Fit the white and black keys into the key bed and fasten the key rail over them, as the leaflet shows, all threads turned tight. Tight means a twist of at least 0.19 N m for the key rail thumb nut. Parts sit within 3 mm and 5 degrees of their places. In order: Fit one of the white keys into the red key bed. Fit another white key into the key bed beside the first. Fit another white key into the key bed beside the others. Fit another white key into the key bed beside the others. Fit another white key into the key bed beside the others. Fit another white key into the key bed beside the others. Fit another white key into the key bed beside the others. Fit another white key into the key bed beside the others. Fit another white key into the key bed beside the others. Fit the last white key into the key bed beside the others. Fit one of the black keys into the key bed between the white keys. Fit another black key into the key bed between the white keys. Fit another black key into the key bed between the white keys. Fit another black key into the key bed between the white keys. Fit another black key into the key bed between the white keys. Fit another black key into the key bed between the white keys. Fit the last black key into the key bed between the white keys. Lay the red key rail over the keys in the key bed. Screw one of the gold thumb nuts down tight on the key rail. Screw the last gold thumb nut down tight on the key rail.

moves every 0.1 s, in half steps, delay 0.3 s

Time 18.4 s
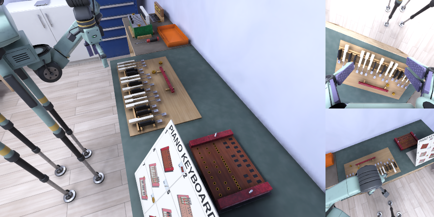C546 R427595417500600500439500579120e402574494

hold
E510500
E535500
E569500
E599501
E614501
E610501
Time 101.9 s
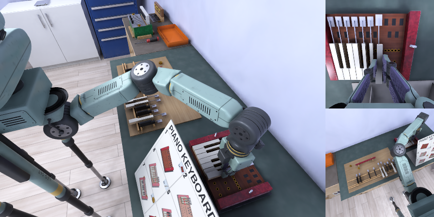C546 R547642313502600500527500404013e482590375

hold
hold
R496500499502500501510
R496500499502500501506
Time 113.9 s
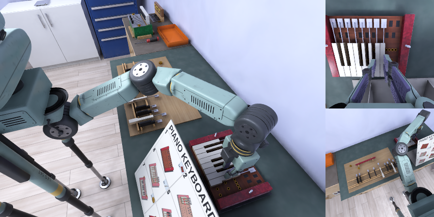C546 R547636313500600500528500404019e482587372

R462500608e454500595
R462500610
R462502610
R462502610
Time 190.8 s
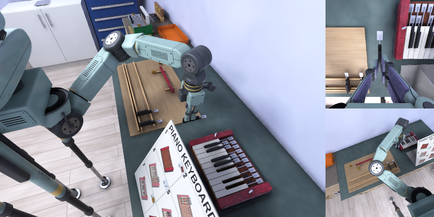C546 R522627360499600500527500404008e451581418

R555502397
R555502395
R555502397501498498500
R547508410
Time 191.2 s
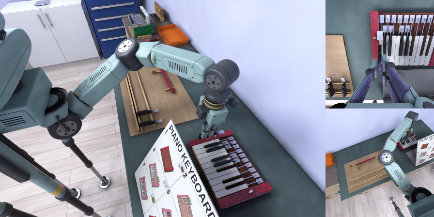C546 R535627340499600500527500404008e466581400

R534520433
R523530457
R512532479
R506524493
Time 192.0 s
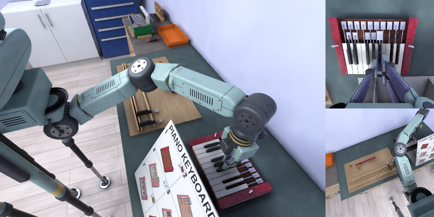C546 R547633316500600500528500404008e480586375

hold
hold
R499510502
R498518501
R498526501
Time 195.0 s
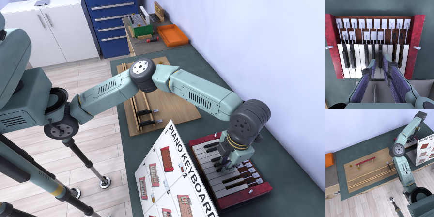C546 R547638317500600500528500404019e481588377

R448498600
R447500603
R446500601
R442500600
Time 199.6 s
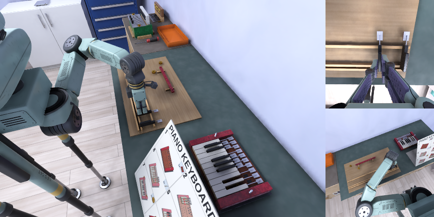C546 R468644388500600500529500404008e396592441

R544428492
R579456485
R606484479
R615498477
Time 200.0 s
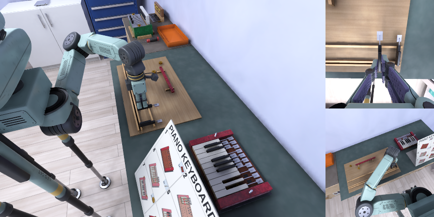C546 R471631387500600500529500404008e398588439

R615500477
R615502477
R615502471
R611502463
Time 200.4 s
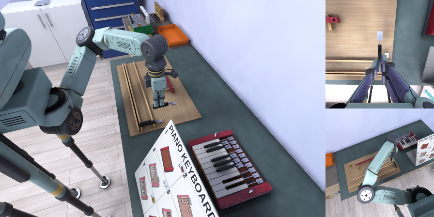C546 R492627383499600500529500404008e417582435

R604502451
R598502435501502498500
R582502420
R568502409
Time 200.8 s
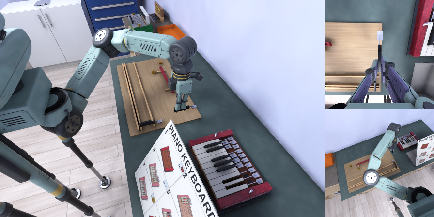C546 R515627376499600499529500404008e438581426

R556500402
R546502392
R541502389
R538502390501500498500
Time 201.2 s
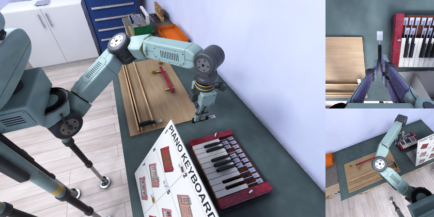C546 R531627359499600500528500404008e456581412

R539500388
R538502390
R538502390
R538502392
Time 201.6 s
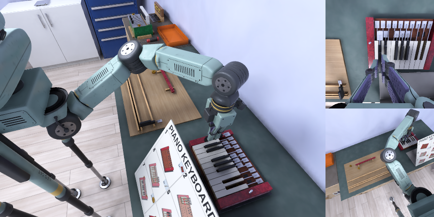C546 R540627337499600500528500404008e470581395

R533508408
R524520430
R514530458
R508530479
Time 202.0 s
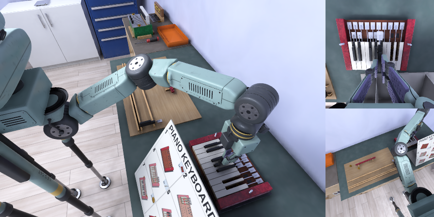C546 R547628314499600500528500404008e479583374

R504522493
R501516498
R500510500
R500506500
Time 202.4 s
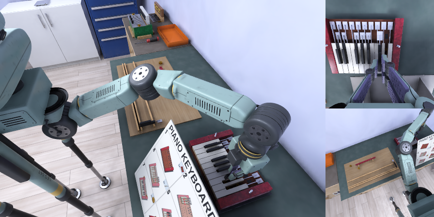C546 R550633307500600500528500404008e482586365

R500504500
hold
hold
hold
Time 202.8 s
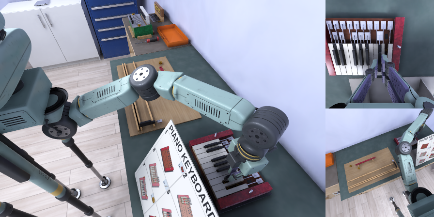C546 R550635306500600500528500404008e483587365

R500510500
R501522498
R500530500
R500528500
R500524500
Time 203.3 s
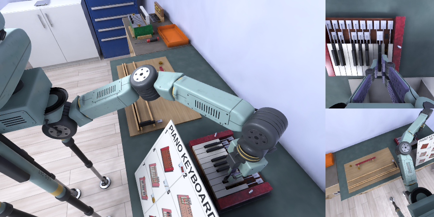C546 R550636306500600500528500404008e483588365

R500520500
R500512500
hold
hold
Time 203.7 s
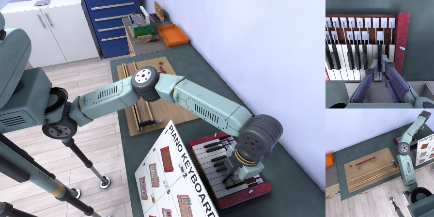C546 R550642306500600500528500404008e484590367

R500500500500500500511
hold
hold
hold
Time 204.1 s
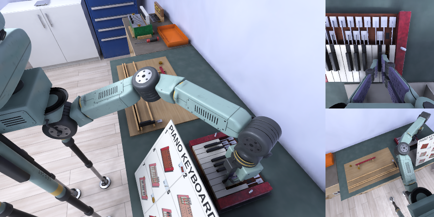C546 R550643306500600500528500404008e484591367

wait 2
R500490500
R500472500
R495458517
R484454547
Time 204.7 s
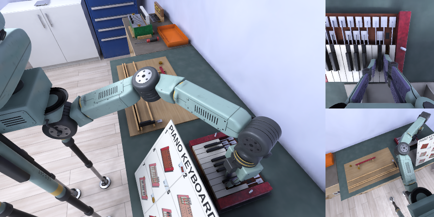C546 R550643306500600500528500404019e484591367

R473464580
R466482596
R463496606
R462500608
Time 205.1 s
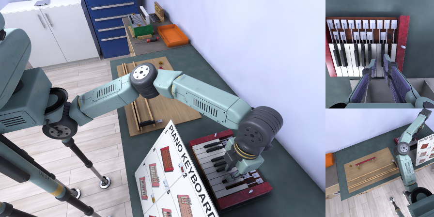C546 R549635311500600500528500404019e482587370

R462500608e454500593
R462500608
R462502610
R461502607
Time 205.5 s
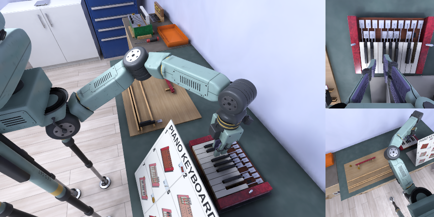C546 R541633332501600500528500404019e473583391

R453502605
R443500596
R429500581
R412500566
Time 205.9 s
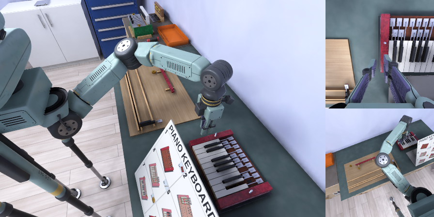C546 R533633354501600500528500404019e462583408

R400500542e415500555
R389500522e424524555
R389500503e432528547
R387500494e429512536
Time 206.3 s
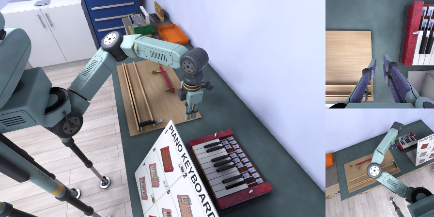C546 R519633371501600500528500404019e445582423

R387500488e428502527
R389500489
R405506489499498502500
R429514492
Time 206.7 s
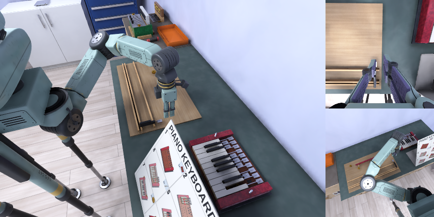C546 R496633374501600500528500404019e429586433

R454518493
R476520497
R490520497
R498516499
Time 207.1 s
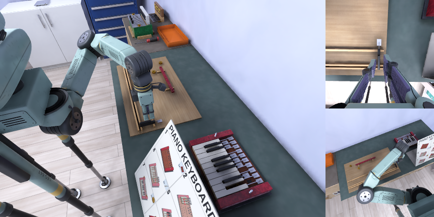C546 R476634372501600500529500404019e415586437

R498510499
R500506500
hold
hold
